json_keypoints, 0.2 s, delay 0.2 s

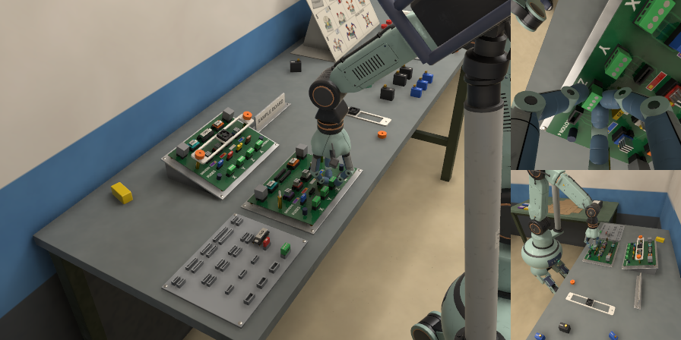R 361 94 36, -1 -4 -100, 95 31 -2, 10, tips 0 -17 146, 7 9 144, -7 9 143. Base. Camera -335 869 820, 64 -50 -59, -64 -76 -6
{"arm": {"points": [362.1, 99.0, 155.5, 346.5, 89.1, 35.9, 375.4, 98.4, 35.2], "thumb": [0.0, -16.8, 145.8], "index": [6.9, 9.2, 143.7], "middle": [-6.7, 9.1, 142.8]}, "base": [0.0, 0.0, 0.000]}

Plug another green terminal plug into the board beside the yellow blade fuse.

{"arm": {"points": [362.0, 99.5, 158.1, 342.7, 88.3, 38.6, 379.2, 100.1, 37.8], "thumb": [0.0, -19.7, 145.5], "index": [13.8, 11.0, 144.8], "middle": [-12.7, 10.9, 144.4]}, "base": [-0.1, -0.1, 0.000]}
